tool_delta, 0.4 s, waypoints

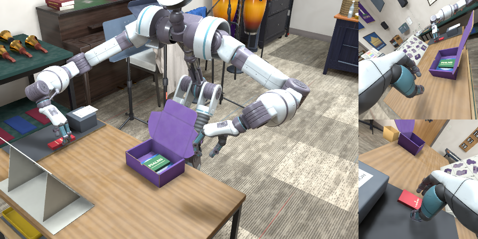R -560 992 1442, 0 100 0, 74 0 -67, 65, tips 21 15 153, 30 99 155, 5 101 154. L 125 821 1110, -26 97 0, 97 26 0, 30, tips 21 -33 153, 30 -83 154, 6 -83 155. Base. Camera 1841, 1 52 85, 100 -2 0

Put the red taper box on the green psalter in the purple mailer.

R501500518500500500502t500499500i500502500m500501500 L500500500500500500499t500500499i500500500m500500500
